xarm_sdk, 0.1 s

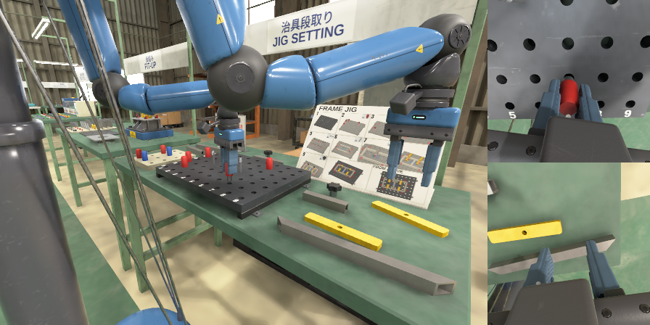R 397 -500 162, 0 0 -100, 0 -100 0, 42. L 342 -67 90, 0 0 -100, -20 -98 0, 23. Base. Camera -103 -557 306, 69 66 -29, 69 -72 0
right.set_servo_cartesian([396.8, -500.1, 161.6, -180.0, 0.1, 0.0])
right.set_gripper_position(383)
left.set_servo_cartesian([341.8, -67.4, 90.0, 179.9, 0.0, -11.8])
left.set_gripper_position(209)
base.move(0.0, 0.0, 0.0)

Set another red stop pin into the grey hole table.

right.set_servo_cartesian([396.9, -500.0, 161.7, -180.0, 0.0, 0.0])
right.set_gripper_position(387)
left.set_servo_cartesian([341.0, -67.4, 86.7, 179.9, 0.0, -11.8])
left.set_gripper_position(1)
base.move(0.0, -0.1, 0.0)
